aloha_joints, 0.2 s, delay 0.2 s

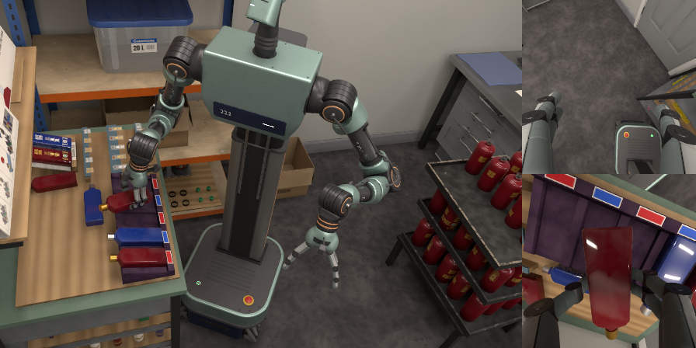R joints -21 17 137 3 -111 -50, 307 -320 132, 10 -21 -97, 54 83 -12, 52, tips 0 -34 145, 12 35 146, -12 35 146. L joints -10 41 137 32 -93 118, 422 310 212, 43 0 -90, 0 -100 0, 126, tips 0 75 145, 12 -74 147, -12 -74 147. Torso joints 785. Base. Camera 1206 248 1331, -70 -12 -71, -29 95 13
[-0.178, 0.708, 2.386, 0.556, -1.616, 2.068, 1.00, 0.000, 0.075, 0.145, 0.012, -0.074, 0.147, -0.012, -0.074, 0.147, -0.366, 0.292, 2.389, 0.050, -1.929, -0.866, 0.41, 0.000, -0.034, 0.145, 0.012, 0.035, 0.146, -0.012, 0.035, 0.146, 0.785, 0.000, 0.000, 0.000]

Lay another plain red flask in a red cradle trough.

[-0.177, 0.704, 2.387, 0.553, -1.619, 2.065, 1.00, 0.000, 0.075, 0.145, 0.012, -0.074, 0.147, -0.012, -0.074, 0.147, -0.370, -0.067, 2.337, -0.285, -1.806, -0.709, 0.29, 0.000, -0.005, 0.136, 0.012, 0.010, 0.140, -0.012, 0.010, 0.140, 0.785, 0.000, 0.000, 0.000]
